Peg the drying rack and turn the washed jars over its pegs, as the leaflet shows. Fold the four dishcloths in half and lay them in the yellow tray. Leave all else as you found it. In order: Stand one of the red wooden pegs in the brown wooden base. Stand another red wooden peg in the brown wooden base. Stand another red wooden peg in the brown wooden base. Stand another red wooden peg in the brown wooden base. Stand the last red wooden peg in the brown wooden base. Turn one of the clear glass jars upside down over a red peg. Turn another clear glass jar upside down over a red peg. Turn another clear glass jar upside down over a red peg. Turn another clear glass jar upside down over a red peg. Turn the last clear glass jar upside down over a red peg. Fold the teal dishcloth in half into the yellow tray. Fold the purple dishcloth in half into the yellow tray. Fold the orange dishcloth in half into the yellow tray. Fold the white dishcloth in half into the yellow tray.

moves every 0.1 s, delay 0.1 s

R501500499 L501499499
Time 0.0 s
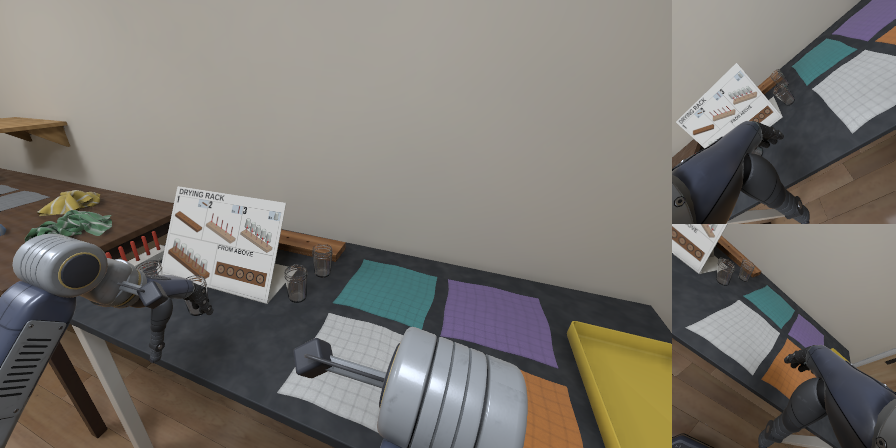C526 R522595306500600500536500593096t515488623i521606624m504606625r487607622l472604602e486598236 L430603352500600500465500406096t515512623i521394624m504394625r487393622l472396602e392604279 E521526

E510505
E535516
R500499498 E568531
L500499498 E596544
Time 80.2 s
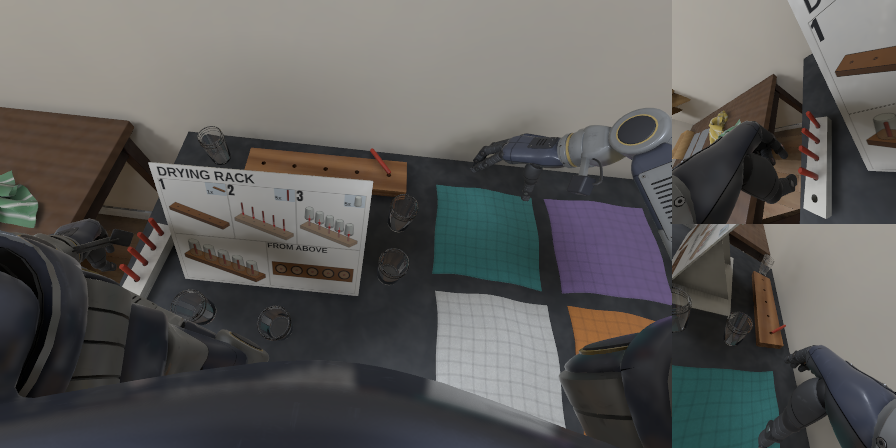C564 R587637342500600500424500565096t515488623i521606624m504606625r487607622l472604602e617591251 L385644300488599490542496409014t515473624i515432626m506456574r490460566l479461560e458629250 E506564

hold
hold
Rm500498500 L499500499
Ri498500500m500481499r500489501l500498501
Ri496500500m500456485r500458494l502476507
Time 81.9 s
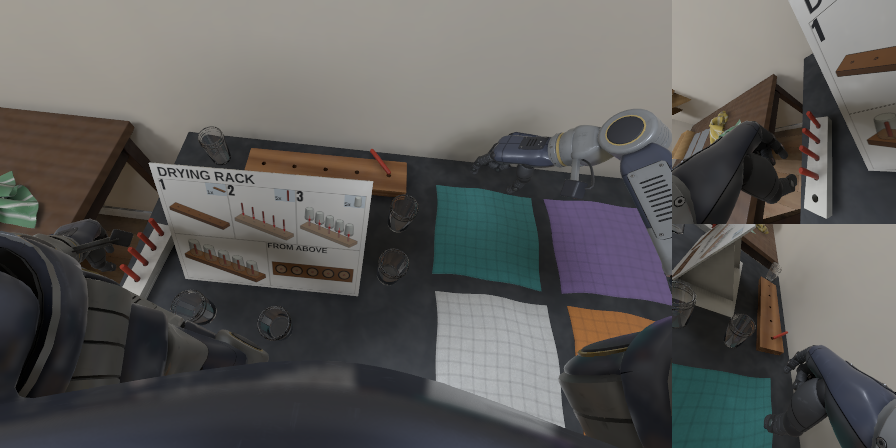C564 R583638344500600506418497557045t515505624i515587625m506544574r490540566l479539560e616593253 L385644300488599490542496409014t515473624i515432626m506456574r490460566l479461560e458629250 E506564

R483504509508486500500t500512500i500488500
R483504509508487500500t500510500i500488500
R483504509508487499500t500509500i500495500
R483504508508486499500t500507500i500496500
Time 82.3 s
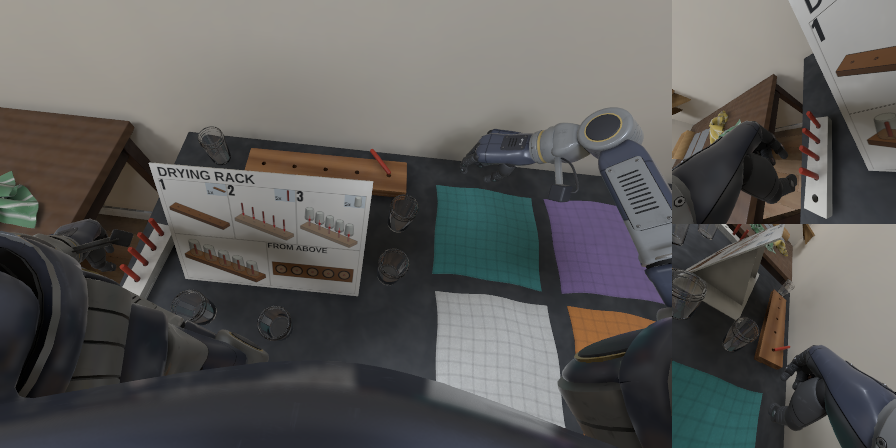C564 R575640349499598519407492536020t515521624i516570625m506544574r490540566l479539560e613596257 L385644300488599490542496409014t515473624i515432626m506456574r490460566l479461560e458629250 E506564

R483504508508486499500t500503500i500497500e495502511
R484504509508487499500t500503499i500495499e495501512
R484504509509487499500t501516495i502483495m500500497r500500498l500501498e494502512
R484504509509487499500t500506499i500494499m500500499r500500499l500500499
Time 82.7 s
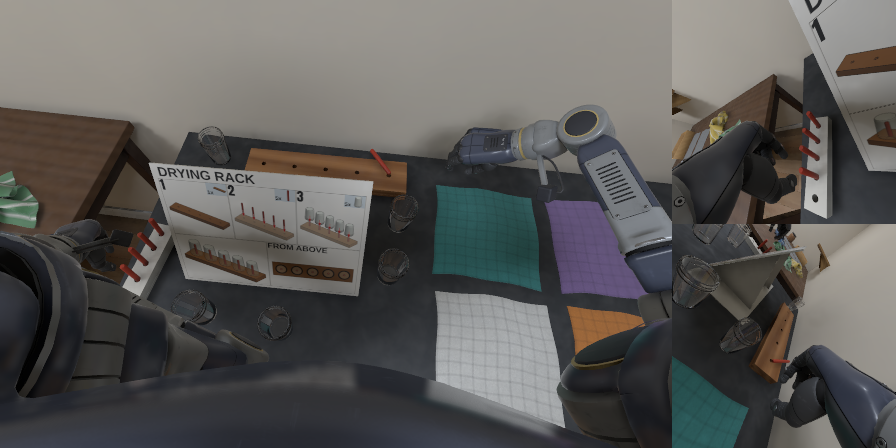C564 R568642354495595531402490515012t515528624i516565625m506544574r490540566l479539560e611597262 L385644300488599490542496409014t515473624i515432626m506456574r490460566l479461560e458629250 E506564

R483504509508487500500t501512497i501489497m500500498r500500498l500500498
R483504509508486500500t499491503i498509503m500500502r500500501l500500501
R484504509508486499500
R484504509508487499500
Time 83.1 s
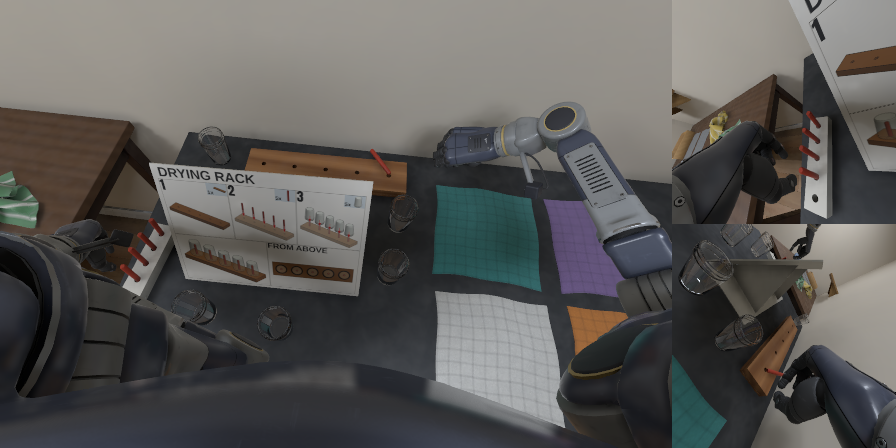C564 R560644359488590541401490492003t515533623i516560624m506544573r490540565l478539559e607599268 L385644300488599490542496409014t515473624i515432626m506456574r490460566l479461560e458629250 E506564

R485504508508487499500
R486505507508487499500t500499500i500502500
R487505507508487499500
R489505506508486499500i500501500
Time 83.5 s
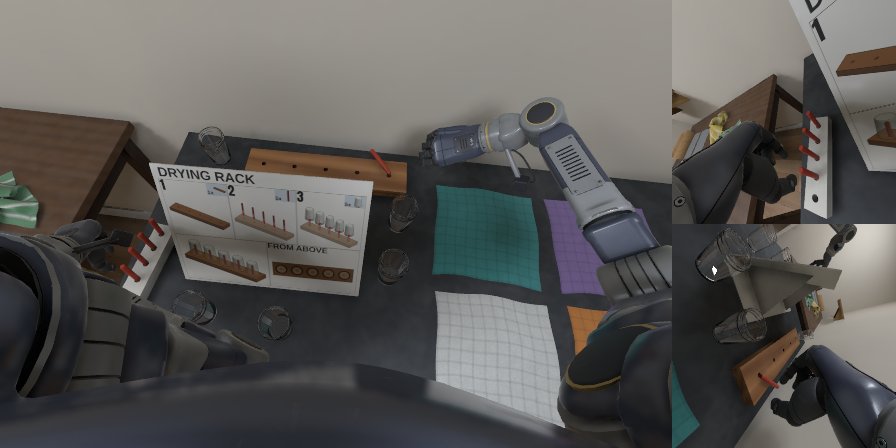C564 R554646363480585548404494471012t515527625i515566625m506544574r490540566l478539559e603599274 L385644300488599490542496409014t515473624i515432626m506456574r490460566l479461560e458629250 E506564

R489505506508486499500
R489506506508487499500e492496514
R483512509506490499500e488498516
R474520513e480502520
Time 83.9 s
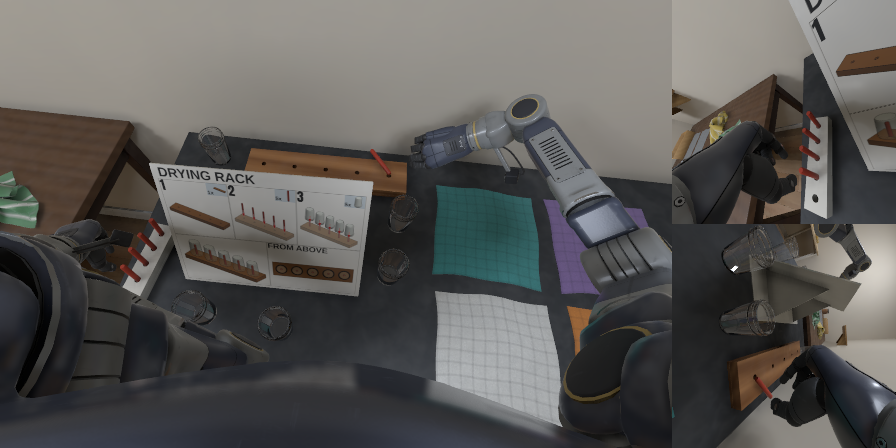C564 R548649367471579553412500452013t515527625i515566625m506544574r490540566l478539559e599599280 L385644300488599490542496409014t515473624i515432626m506456574r490460566l479461560e458629250 E506564

R470526513e476504519
R474527511e476504516
R480523508e479504513
R486518504e484503509
